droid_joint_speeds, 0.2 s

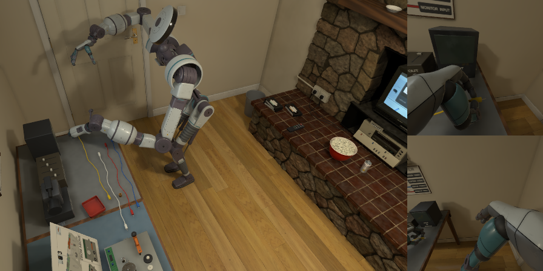R joints 86 99 -57 125 -90 41 -122, 600 -410 1108, 14 56 -82, 96 -27 -1, 119, tips 21 -14 152, 30 130 154, 6 130 154. L joints 49 13 -20 103 28 -69 42, 774 15 819, 4 -57 -82, -100 -8 1, 0, tips 24 -41 133, 28 -68 135, 9 -55 82. Torso joints 439. Base. Camera 754 1659 2218, -37 -63 -68, -89 45 7

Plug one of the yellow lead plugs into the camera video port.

[0.00, 0.00, 0.00, 0.00, 0.00, 0.00, 0.00, 0.00, 0.000, 0.000, 0.000, 0.000, 0.000, 0.000, 0.000, 0.000, 0.000, 0.01, 0.00, 0.00, 0.02, 0.00, -0.03, 0.01, 1.00, 0.000, 0.000, 0.000, 0.000, 0.000, 0.000, 0.000, 0.000, 0.000, 0.000, 0.000, 0.000, 0.00]
